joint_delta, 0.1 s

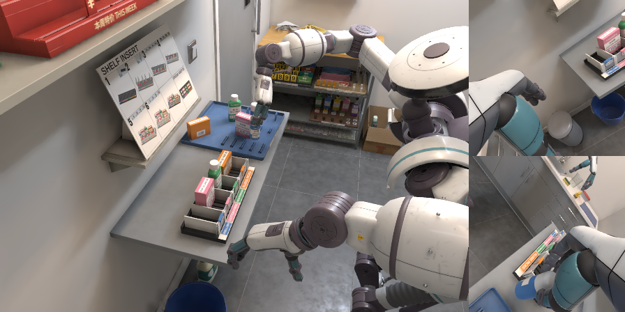R joints 137 61 -101 109 126 -62 -71, 663 -193 215, 25 7 -97, -27 96 0, 29, tips 22 33 153, 30 82 154, 5 83 154. L joints 77 129 -46 135 101 -42 21, 438 505 261, 0 0 -100, -100 0 0, 119, tips 22 14 152, 30 -130 154, 6 -130 154. Torso joints 395. Base. Camera 342 1014 972, 26 -75 -61, -95 -33 0

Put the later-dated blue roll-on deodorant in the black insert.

R502438518483530485472485t501517496i500489497m500494498 L503501501499504499497500 T498 B500500500
